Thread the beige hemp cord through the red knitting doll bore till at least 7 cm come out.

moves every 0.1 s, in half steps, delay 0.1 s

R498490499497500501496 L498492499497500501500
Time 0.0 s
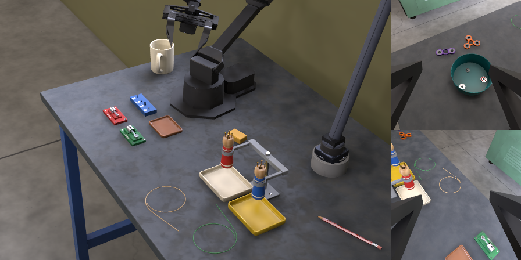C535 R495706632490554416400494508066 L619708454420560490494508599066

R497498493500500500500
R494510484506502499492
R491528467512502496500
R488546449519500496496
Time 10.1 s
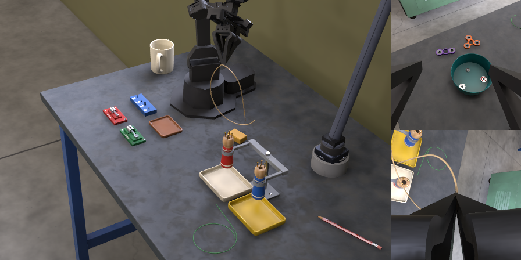C535 R516691588488580441439447441000 L619708454420560490494508599066

hold
hold
hold
hold
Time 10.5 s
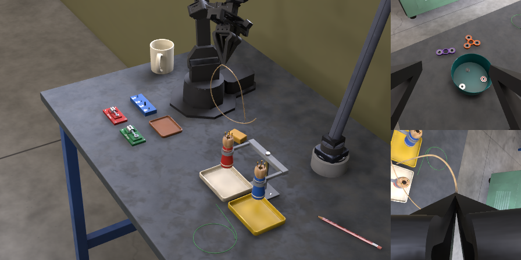C535 R516691588488580441439447441000 L619708454420560490494508599066

hold
hold
R494482508
R489482509
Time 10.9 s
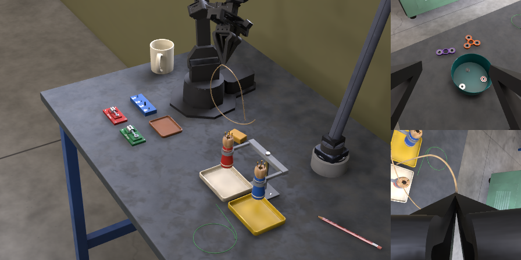C535 R516691588488580441439447441000 L619708454420560490494508599066

R487486513
R483492515
R483498518
R483502518
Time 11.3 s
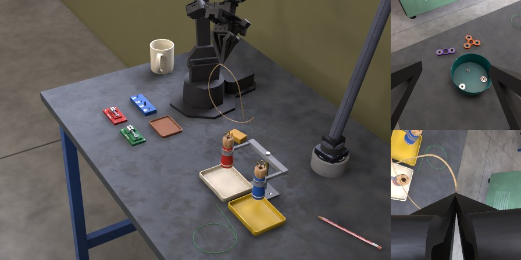C535 R514692589488580441440447440000 L619708454420560490494508599066

R481506518
R477508516
R474510514494502501500
R473510511
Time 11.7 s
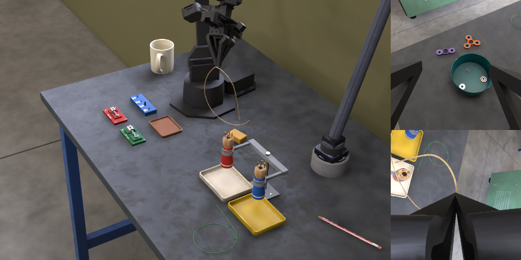C535 R512695591488580441440447440000 L619708454420560490494508599066

R476508508
R476508503
R478510497497500501500
R478512493498500499500
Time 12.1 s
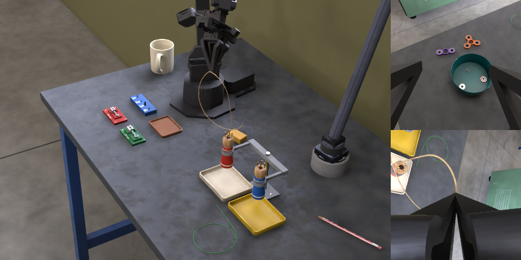C535 R508699592487580441440447441000 L619708454420560490494508599066

R482500488496500499500
R484488484
R488484485
hold
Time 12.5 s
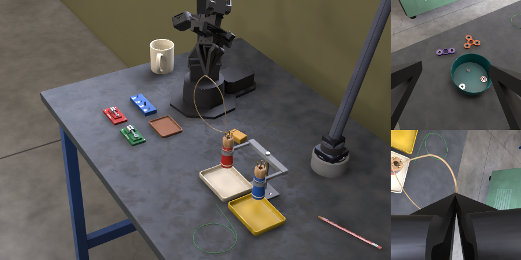C535 R506700590488580441439447441000 L619708454420560490494508599066

R496480492493500500500
R496480495
hold
hold
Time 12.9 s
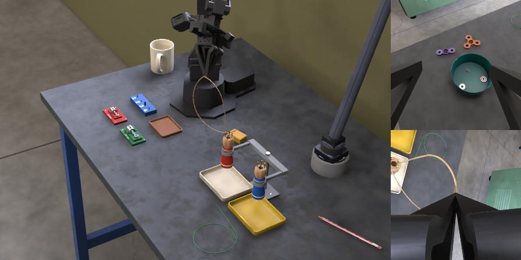C535 R506700589488580441439447441000 L619708454420560490494508599066

hold
hold
hold
hold
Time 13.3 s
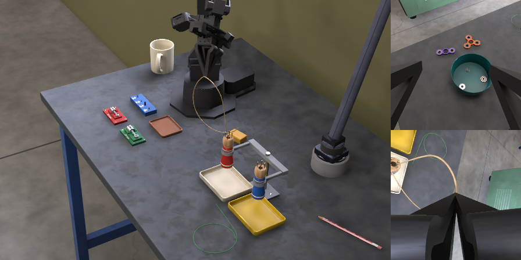C535 R506700589488580441439447441000 L619708454420560490494508599066

hold
hold
R501482498
R504484501
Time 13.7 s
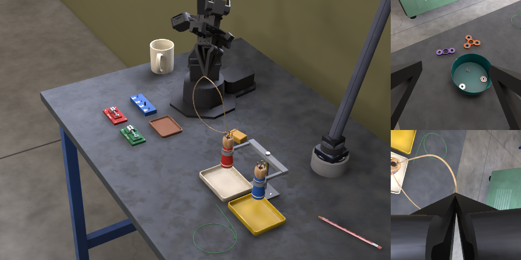C535 R506700589488580441439447441000 L619708454420560490494508599066

R505490503
R506498509
R505510511
R503516509
R502522504
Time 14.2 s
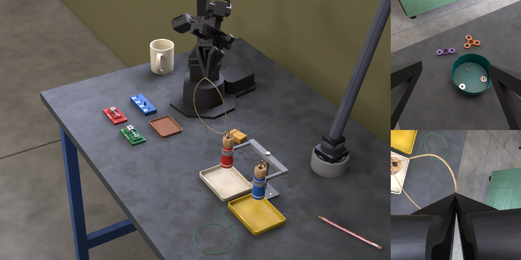C535 R506702590488580441439447441000 L619708454420560490494508599066

R503524502
R503520502
R505512503
R505502503
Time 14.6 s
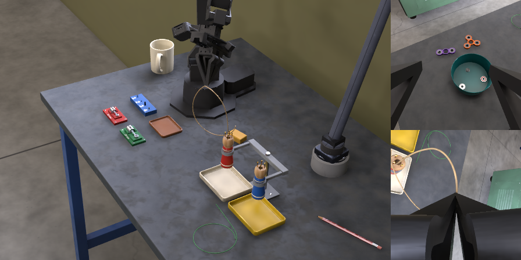C535 R506708590487580441439447441000 L619708454420560490494508599066

hold
hold
hold
hold
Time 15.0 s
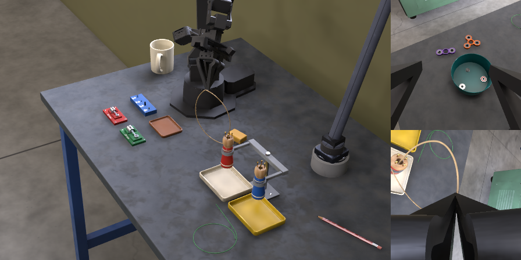C535 R506710590487580441439447441000 L619708454420560490494508599066

R502482497496500499500
R501478491497498501500
R499472487
R498466482
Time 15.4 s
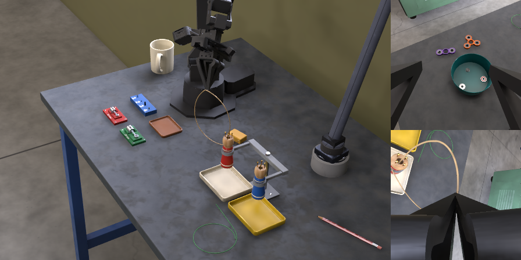C535 R506710590487580441439447441000 L619708454420560490494508599066

R494464484496500499500
R494466487
R494470491
R497474493
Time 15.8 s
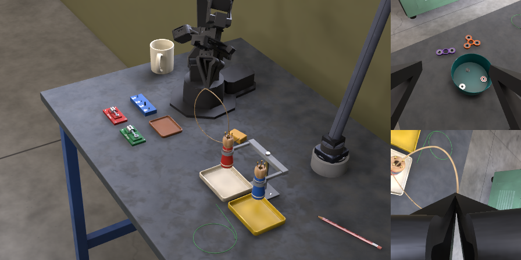C535 R506708588488581442440448440000 L619708454420560490494508599066

hold
hold
R495476497
R494470498
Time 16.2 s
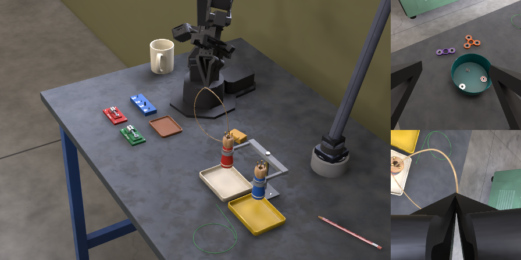C535 R506707588488581442439448440000 L619708454420560490494508599066

R493464500493500500500
R492460502
R494462501
R496464499
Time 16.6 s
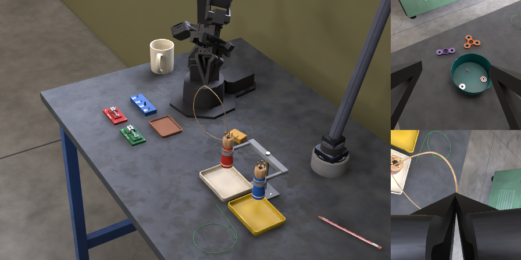C535 R506706589488581442440448440000 L619708454420560490494508599066

R497466498
hold
hold
hold
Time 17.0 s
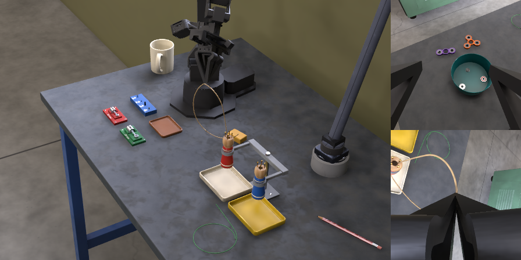C535 R506705589488581442439448440000 L619708454420560490494508599066

hold
hold
hold
hold
